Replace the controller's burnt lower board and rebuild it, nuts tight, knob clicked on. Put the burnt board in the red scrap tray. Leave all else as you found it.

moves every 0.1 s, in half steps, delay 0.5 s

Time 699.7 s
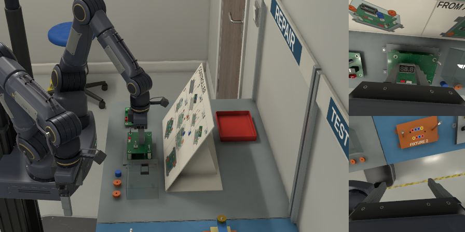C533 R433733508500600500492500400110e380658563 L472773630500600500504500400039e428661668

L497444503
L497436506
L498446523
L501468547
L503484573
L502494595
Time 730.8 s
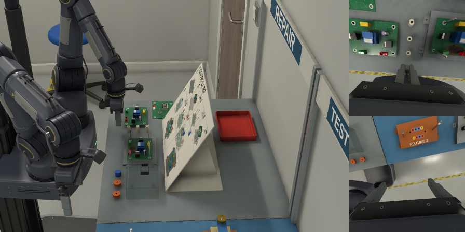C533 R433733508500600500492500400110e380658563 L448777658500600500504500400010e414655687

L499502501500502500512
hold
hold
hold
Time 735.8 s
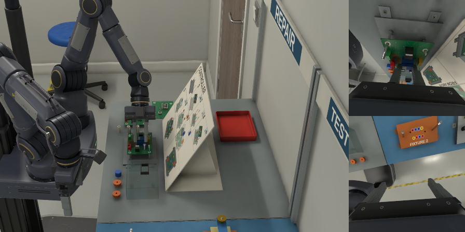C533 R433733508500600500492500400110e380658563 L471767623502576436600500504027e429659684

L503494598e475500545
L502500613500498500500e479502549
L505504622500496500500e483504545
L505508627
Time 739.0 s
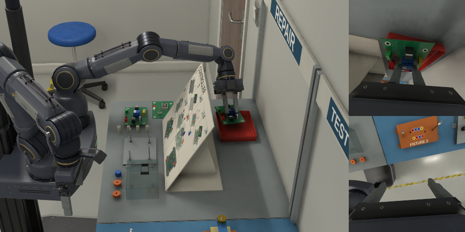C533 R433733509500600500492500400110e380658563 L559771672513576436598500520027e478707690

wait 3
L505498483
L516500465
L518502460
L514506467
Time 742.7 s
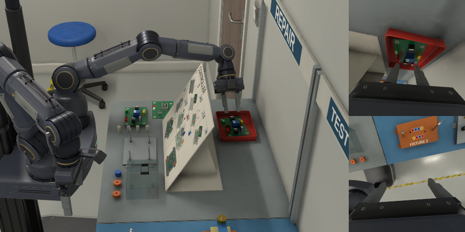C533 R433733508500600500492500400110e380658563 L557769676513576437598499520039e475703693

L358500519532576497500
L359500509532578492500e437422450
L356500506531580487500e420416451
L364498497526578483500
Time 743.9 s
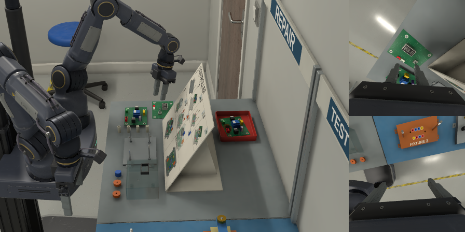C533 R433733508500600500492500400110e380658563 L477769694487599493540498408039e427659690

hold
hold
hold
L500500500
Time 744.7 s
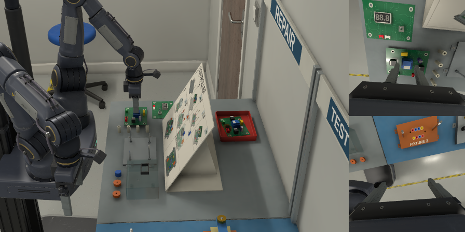C533 R433733508500600500492500400110e380658563 L464774683500600500504500400039e414656695

L499524501
L499518501
L499510501
L499504501
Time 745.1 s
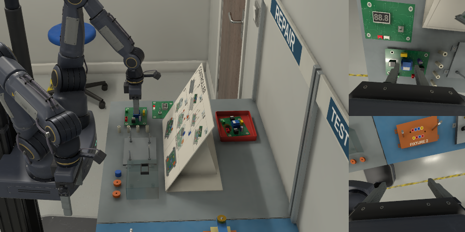C533 R433733508500600500492500400110e380658563 L464776683500600500504500400039e416656692

hold
hold
L499498501500500500482
hold
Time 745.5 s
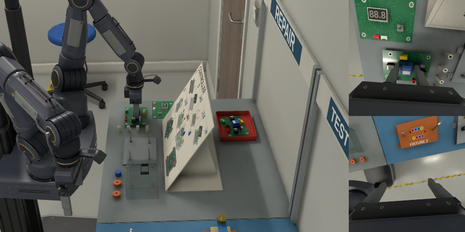C533 R433733508500600500492500400110e380658563 L464780683500600500504500400039e420657689

hold
hold
hold
hold
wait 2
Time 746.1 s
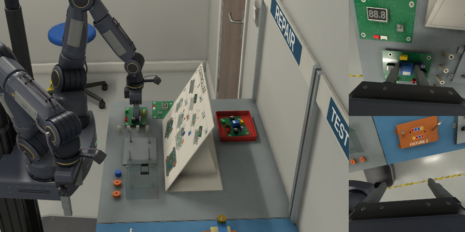C533 R433733508500600500492500400110e380658563 L464780683500600500504500400032e421657689

L499490501
L499476499
L500456492
L501438482e449492526
L504432457
L507436433
L511442417
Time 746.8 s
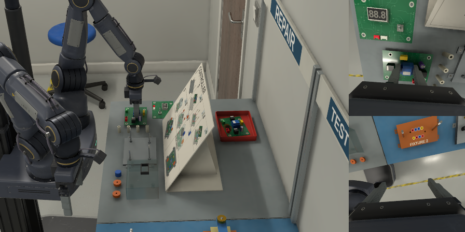C533 R433733508500600500492500400110e380658563 L464779683500600500504500400032e418656691

L511450412
L512470405
L512490402
L511500399
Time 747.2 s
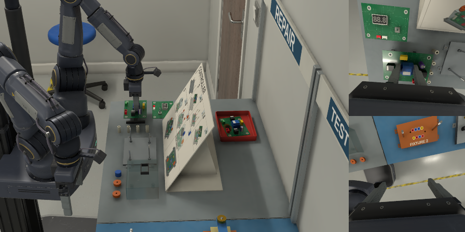C533 R433733509500600500492500400110e380658563 L465767676500600500504500400032e409655694

L512502402e515510419
L513504406
L512508410
L507520436
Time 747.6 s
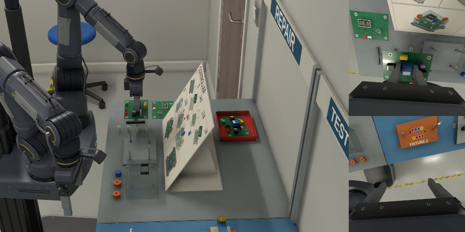C533 R433733508500600500492500400110e380658563 L467758656500600500504500400032e411655683

L505526459
L502518483
L500506497
hold
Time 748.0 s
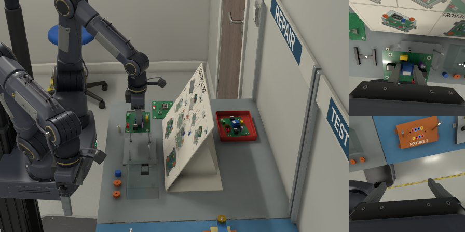C533 R433733508500600500492500400110e380658563 L470759632500600500504500400032e414658666

hold
hold
hold
hold
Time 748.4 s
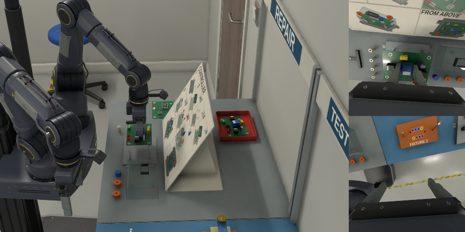C533 R433733508500600500492500400110e380658563 L471763627500600500504500400032e417660661

L499498504
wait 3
L499502501
L499506501
L497508503
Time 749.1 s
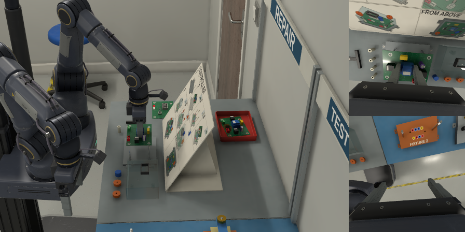C533 R433733508500600500492500400110e380658563 L471763627500600500504500400032e417660661

L499510504
hold
L499500501
hold
hold
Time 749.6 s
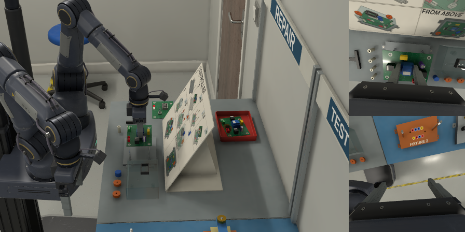C533 R433733508500600500492500400110e380658563 L471765627500600500504500400032e417660660

L499514501
L499528501
L499526501
L497516503
hold
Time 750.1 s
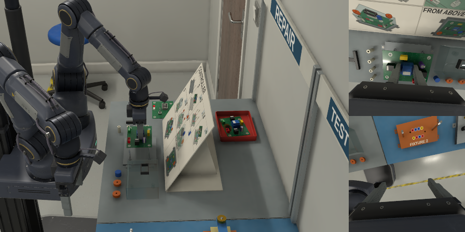C533 R433733508500600500492500400110e380658563 L471766627500600500504500400032e418660660

hold
L499498501
hold
L499502501
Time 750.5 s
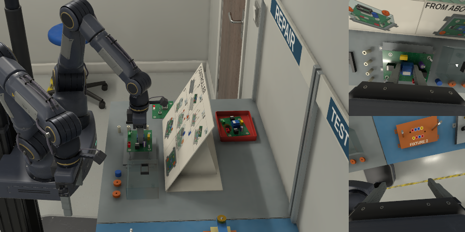C533 R433733508500600500492500400110e380658563 L471771627500600500504500400032e420662657

L499516501
L499532501
L500534503
L499526504
L497516503
L499508501
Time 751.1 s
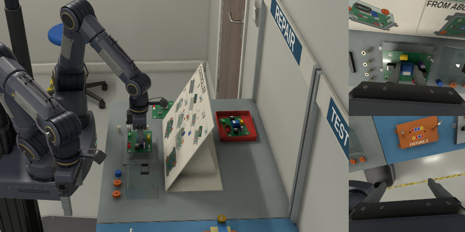C533 R433733508500600500492500400110e380658563 L471772627500600500504500400032e421662657

L499502501
L499500501
hold
hold
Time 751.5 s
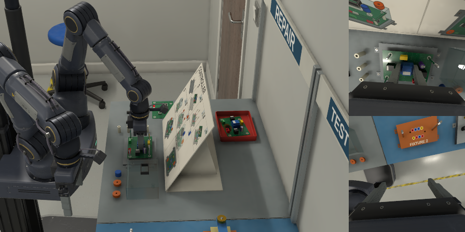C533 R433733508500600500492500400110e380658563 L471779627500600500504500400032e423664654

L499500501499500499510
L499500501499500499506
hold
L499500501500500500500
hold
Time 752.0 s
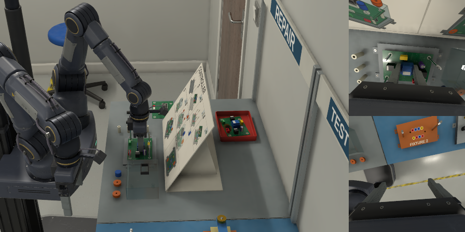C533 R433733508500600500492500400110e380658563 L471780627500600500504500400032e424665654

hold
hold
hold
hold
L499488501
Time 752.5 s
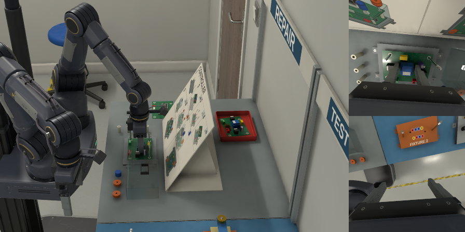C533 R433733508500600500492500400110e380658563 L471780627500600500504500400038e424665653

L499476501
L497466503
L496458504500500500484
L493448510
L487440520
L472440537e454474553
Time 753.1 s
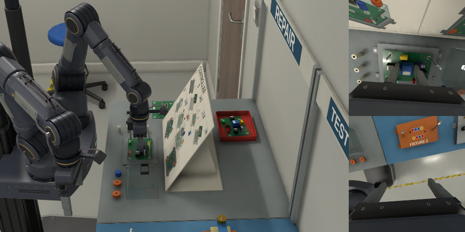C533 R433733508500600500492500400110e380658563 L471778627500600500504500400038e423664655

L458450554
L449470567
L442488577
L441504579
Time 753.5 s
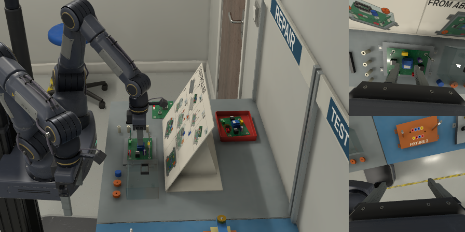C533 R433733508500600500492500400110e380658563 L471768628500600500504500400030e417660662

L444518576
L454542561
L468564544
L479564529
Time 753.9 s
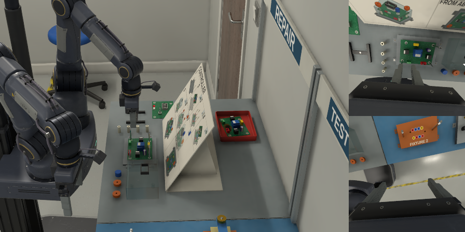C533 R433733508500600500492500400110e380658563 L461760640500600499504499400022e407655678

L484550520
L491524510
L496506504
hold
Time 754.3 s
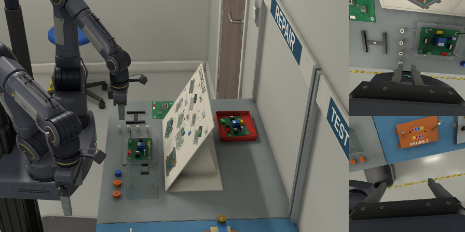C533 R433733509500600500492500400110e380658563 L451766654500600499504499400022e405654688

hold
hold
hold
L500500500
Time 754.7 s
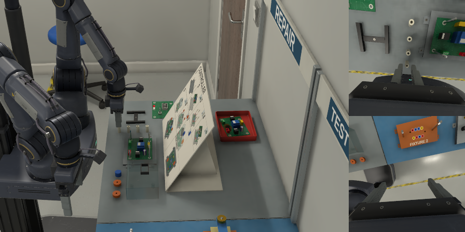C533 R433733508500600500492500400110e380658563 L448775658500600500504500400022e408655684

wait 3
L499514501
L499526501
L499530501
L499528501
L499522501499500499500
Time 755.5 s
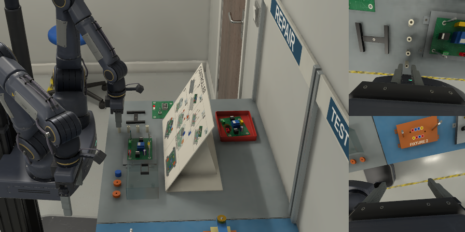C533 R433733508500600500492500400110e380658563 L448775658500600500504500400022e408655684

L499512501
L499504501
hold
hold
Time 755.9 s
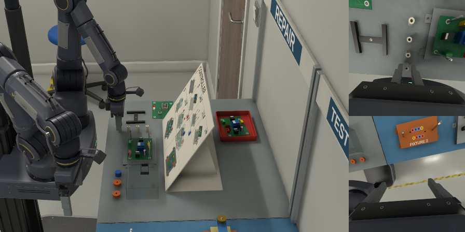C533 R433733508500600500492500400110e380658563 L448780658500600500504500400022e413656678

L499500501500500500478
hold
hold
hold
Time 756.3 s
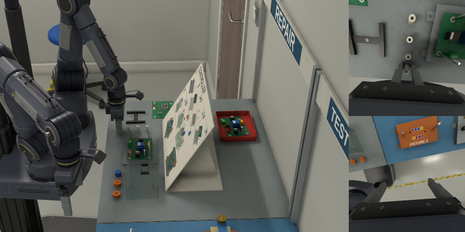C533 R433733508500600500492500400110e380658563 L448783658500600500504500400022e414656676

hold
hold
hold
hold
L499482501
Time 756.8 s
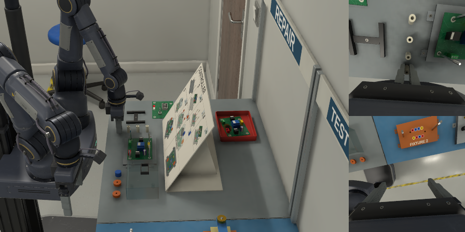C533 R433733508500600500492500400110e380658563 L448783658500600500504500400010e414656676

L500464500500496500500
L505450491500476500500
L515442481500454500500e455494510
L523430469500434500500
L529424459500422500500
L536440449500420500500
L540470445500428500500
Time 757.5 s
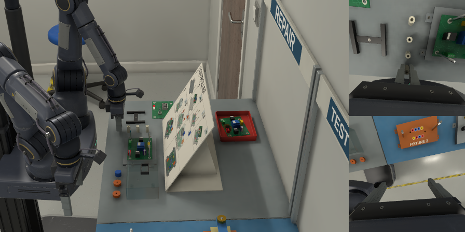C533 R433733508500600500492500400110e380658563 L449778657500600500507500400010e409655681

L533500452500440500500
L526516466499454501500
L514514485497476500500
hold
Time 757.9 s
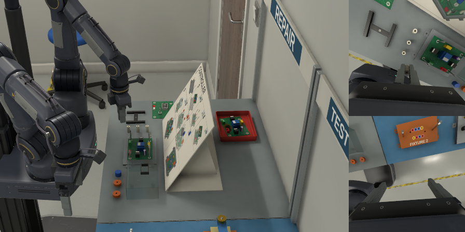C533 R433733508500600500492500400110e380658563 L454763650501600500554499416010e401655677

hold
hold
L499500501
hold
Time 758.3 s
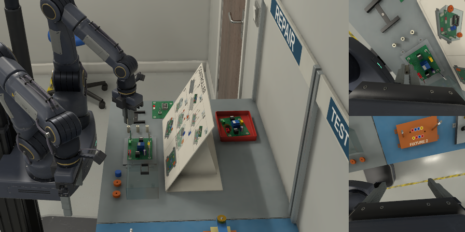C533 R433733508500600500492500400110e380658563 L461763640500600500583501444010e403657664

L499502501
L497506503
L497510503
L497512503
L499510501
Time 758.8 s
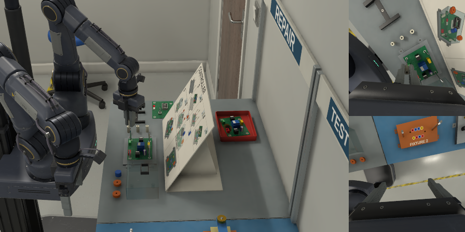C533 R433733508500600500492500400110e380658563 L461763640500600500583500445010e403657664

hold
hold
hold
L497516503
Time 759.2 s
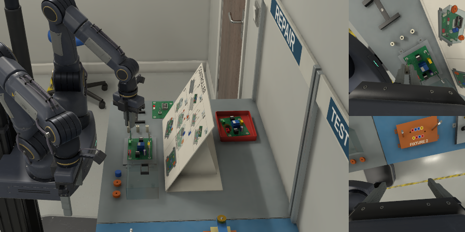C533 R433733508500600500492500400110e380658563 L461765640500600500583500445010e404658663

L499536501
L499546501
L499544501
L499536501
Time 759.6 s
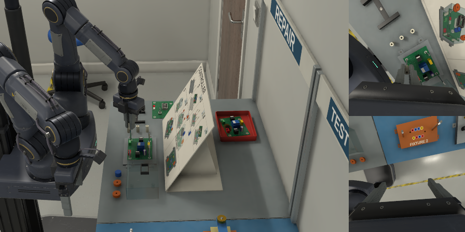C533 R433733508500600500492500400110e380658563 L461766640500600500583500445010e404658662

L499528501
L499516501
L499510501
hold
